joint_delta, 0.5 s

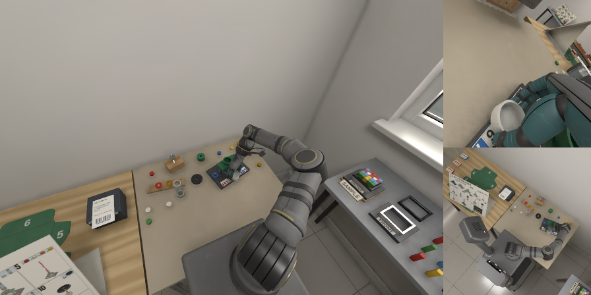R joints 66 80 63 78 -36 80 -117, 430 -125 28, -1 3 -100, -37 93 4, 44, tips 13 10 105, 17 67 106, 3 66 106. Torso joints 580. Base. Camera 12 126 751, 62 -27 -74, -40 -92 0

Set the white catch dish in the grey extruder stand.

R584491519592491430455514t500494500i500508499m500507500 B500500500
